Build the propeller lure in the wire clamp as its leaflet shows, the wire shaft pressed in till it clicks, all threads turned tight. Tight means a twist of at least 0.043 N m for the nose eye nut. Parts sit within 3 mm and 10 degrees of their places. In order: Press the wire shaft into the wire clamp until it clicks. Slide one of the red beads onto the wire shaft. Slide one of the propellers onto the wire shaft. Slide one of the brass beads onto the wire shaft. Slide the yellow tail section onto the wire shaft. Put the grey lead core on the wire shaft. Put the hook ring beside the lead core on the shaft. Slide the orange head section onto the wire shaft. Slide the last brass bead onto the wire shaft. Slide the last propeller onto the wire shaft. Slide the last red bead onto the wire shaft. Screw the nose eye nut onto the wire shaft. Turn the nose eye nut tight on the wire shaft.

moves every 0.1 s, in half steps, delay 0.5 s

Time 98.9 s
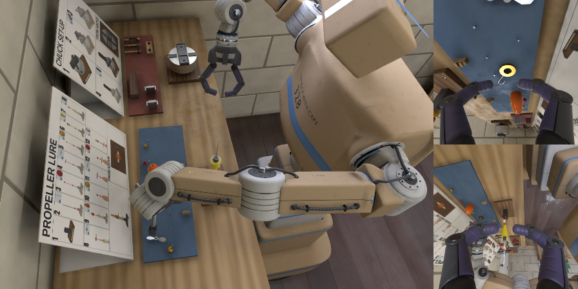C557 R514681411497586450600501495022t500481630i500519631e521623500 L472726346500593538400501498040t500529630i500472630e532647318

L508496499
R503498495 L510496497
hold
hold
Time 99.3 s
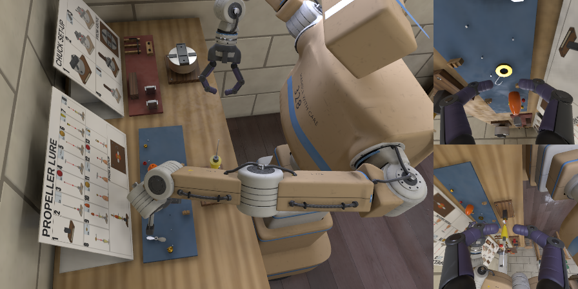C557 R514681412497587450600500495022t500481630i500519631e521623501 L471726346499593538400500498040t500529630i500472630e532649321

hold
L508510499
L507522497
L507526497
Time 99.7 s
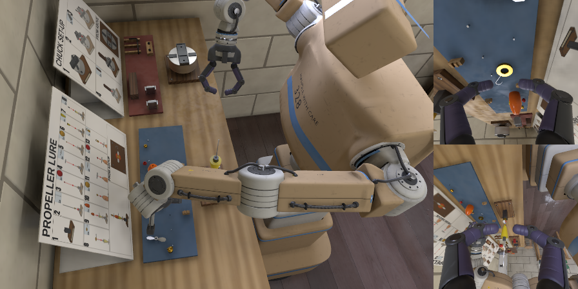C557 R514681411497587450600500495022t500481630i500519631e521623501 L472726346499593537400500498040t500529630i500472630e532648320

L506520499
L506516499
L506514499
hold
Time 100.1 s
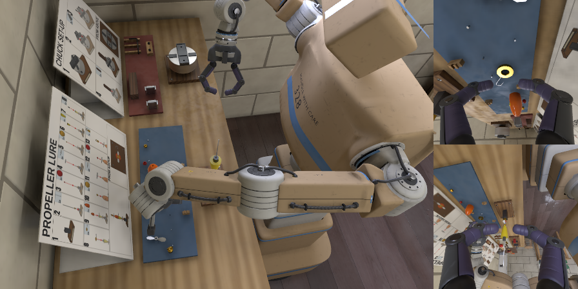C557 R514681411497587450600500495022t500481630i500519631e521623500 L472727345499593537400500498040t500529630i500472630e532648320

L507502497
Lt500493501i500504501
L505500496
Li500504501
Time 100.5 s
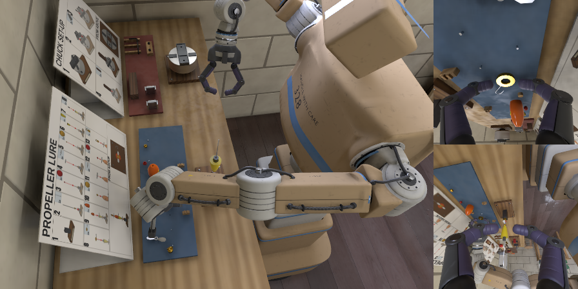C557 R514681411497587450600500495022t500481630i500519631e521623500 L472732345499593538400500498040t500529630i500472630e532652321

Li500505500
Lt500499500
Lt500499500i500505501
Lt500502500i500502500
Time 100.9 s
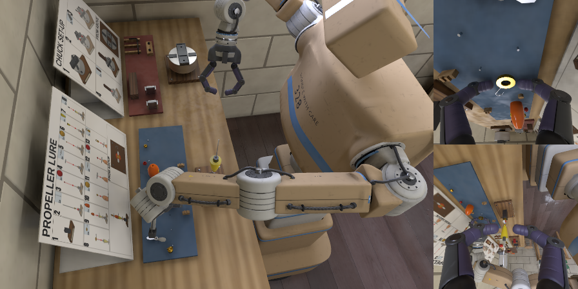C557 R514681411497587450600500495022t500481630i500519631e521623500 L472733345499593537400500498035t500525630i500473630e532653321

Lt500500499i500504499
L506500499
L506490499t500497499i500505499
L506478499
L508460499500498500500
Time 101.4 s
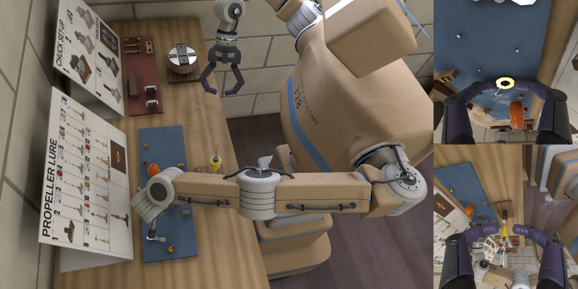C557 R514681411497587450600500495022t500481630i500519631e521623500 L472733345499593537400500498027t500522630i500478630e532653321

L513442502500494500500t500496499i500505498
L526428509501484498500t500497500i500504499
L540416513501476498500t500497499i500504498
L546406515500474500500
L546402515500474500500t500496498i500506497
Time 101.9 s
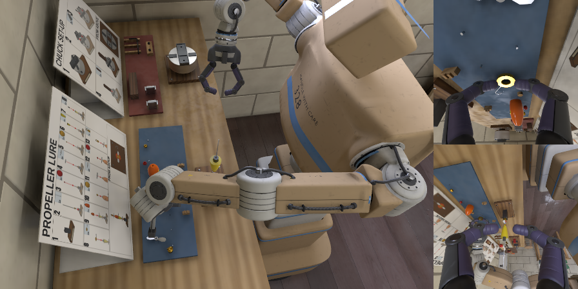C557 R514681411498587450600500495022t500481630i500519631e521623500 L472730345499593537400500498025t500522629i500480630e532652320

L544404517501474498500i500507497
L543404518501472498500t500495498i500508497
L543406518501472498500t500494497i500509496e524448483
L543408518502472497500i500510496e526440494
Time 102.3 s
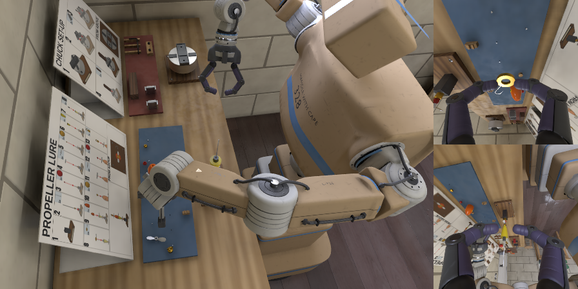C557 R514681411498587450600500495022t500481630i500519631e521623500 L477714348494593537401500484025t500521630i500480630e534640309

L543408518502474497500e529434504
L541408519500474497500t500493497i500511495e532432510
L543412518500474497500e534432514
L548424522501474498500e538438512
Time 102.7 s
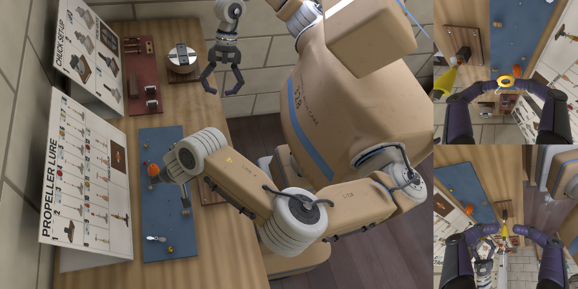C557 R514681411498587450600500495022t500481630i500519631e521623501 L485694351485593535407498464025t500521630i500480630e541629298

L564442528501476498500e539450508
L576462534501480498500e529466504
L570482530501488498500
L551496521
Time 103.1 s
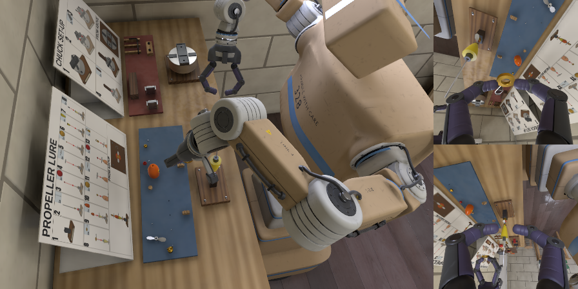C557 R514681411498587450600500495022t500481630i500519631e521623500 L493674355479593531416499446025t500521630i500480631e548615296

L527502510
Lt500494497i500509496
Lt500496498i500506497
Li500505498
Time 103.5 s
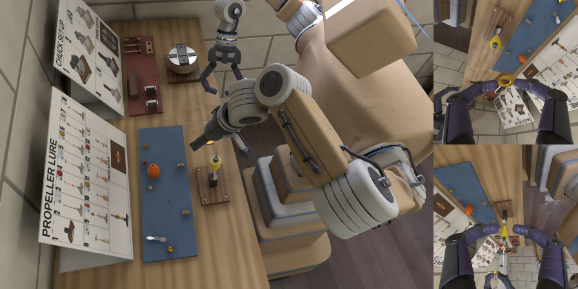C557 R514681411498587450600500495022t500481630i500519631e521623500 L507663362474592528426499433025t500521630i500480630e556604298

hold
hold
L501498498
L500498500
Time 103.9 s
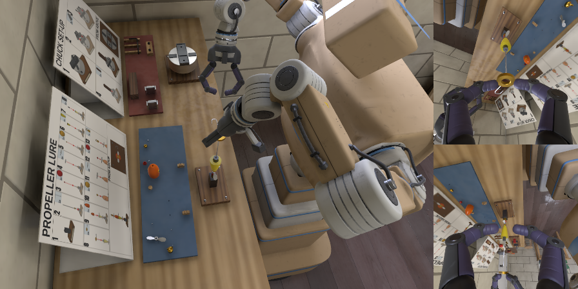C557 R514681411498587450600500495022t500481630i500519631e521623500 L511664364474592528426500432025t500521630i500480631e557603297

hold
hold
hold
L504510498
L505520496500498500500
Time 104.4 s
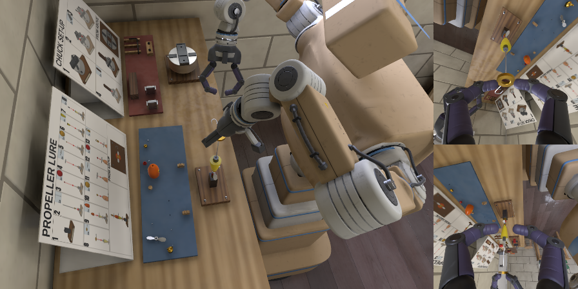C557 R514681411497587450600500495022t500481630i500519631e521623500 L511664364475593528426500432025t500521630i500480631e557603297

L505522496
L502520497
L503530500
L503544500500498500500
L503564500
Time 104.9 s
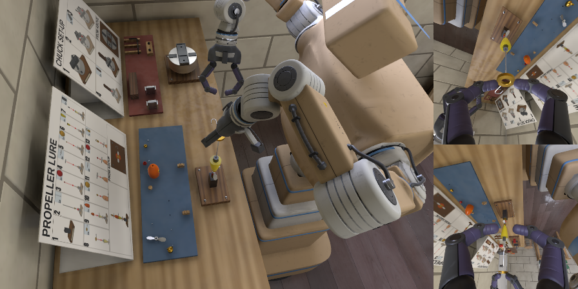C557 R514681411497587450600500495022t500481630i500519631e521623500 L511664364475593528426500432025t500521630i500480631e556604297

L503578500
L504568498500498500500i500506497
L504548498i500507497e485524497
L504530498t500495498i500508496e492514497
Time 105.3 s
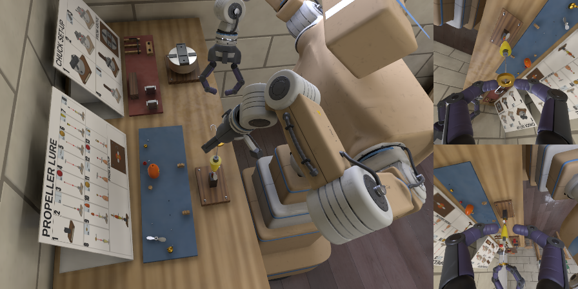C557 R514681411497587450600500495022t500481630i500519631e521623500 L511671364475593528427500432025t500521630i500480631e554607296

L503520500t500497499i500505498
L503516500
R500498497t500494500i500506500 L503514500i500504498
R488508489t500489500i500511500 L503508500t500499499i500501499
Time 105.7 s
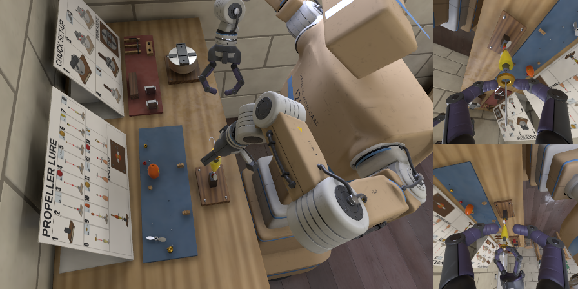C557 R514681411497587450600500495022t500481630i500519631e521623500 L511686364475593527428501431025t500521630i500480631e549615295

R475520477500502500500 Lt500501500i500499500
R457532460502506501500t500495501i500506500 Lt500504500i500497500
R445542449502508501500t500499500 L503496495t500506500i500494500
R441546446502508501500 L513486485t500506500i500493500
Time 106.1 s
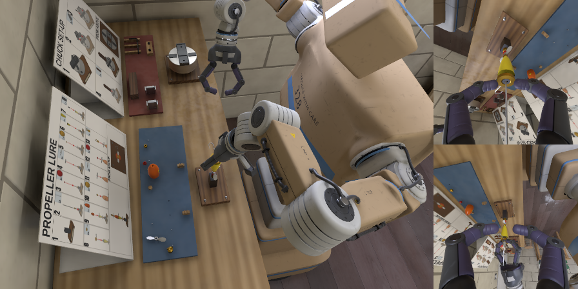C557 R514681411497587450600500495022t500481630i500519631e521623500 L511692364474593527428500431025t500521631i500480631e547617295

R439546444502508501500 L524474473
R437548443500508503500 L531468460502502501500
R438548446500508503500 L533472450504508501500
R436546445499508502500e479526433 L536476432505514503500
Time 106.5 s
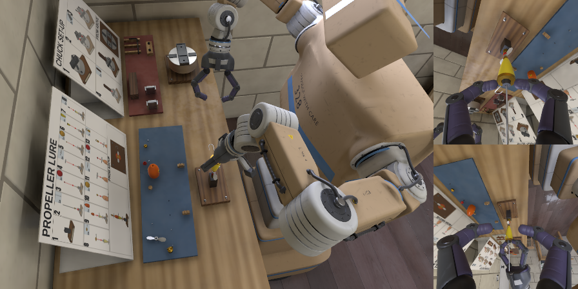C557 R508686406497587451600500494042t500470630i500529631e517625495 L511693364474593527428500431027t500523630i500479631e547618295

R434548444499510502500e483522427 L540480413507520505500
R437548443500510503500e486530424 L542482407507524505500
R439546444500508503500e489534421 L542482407507524505500
R435548447500508503500 L542482407507524505500
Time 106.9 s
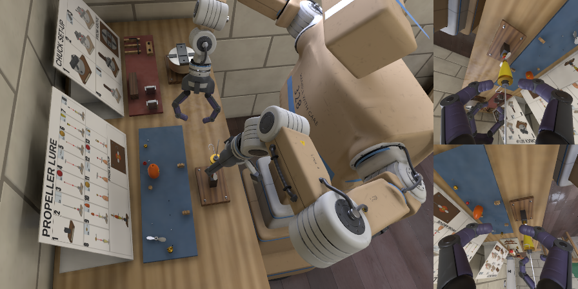C557 R494697394495588452599500488043t500470630i500530631e509630481 L515689359474592528428500431039t500529630i500472631e551616289

R438544449500508503500 L539484410507522505500
R452534461500508503500 L531486429505518503500
R467522474 L522488452503512502500
R484508488 L512492479500506500500
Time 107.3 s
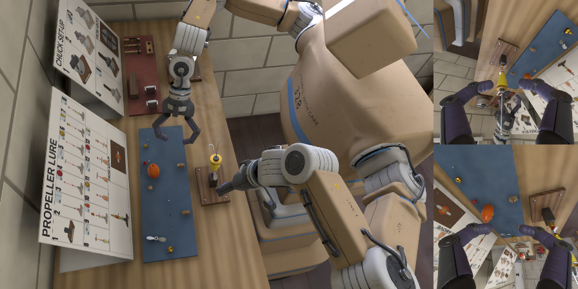C557 R480707382492588453598499483043t500470630i500530631e506636466 L523685342475590536419501441040t500529630i500472631e567621270

R496502499 L505496496
hold
hold
hold
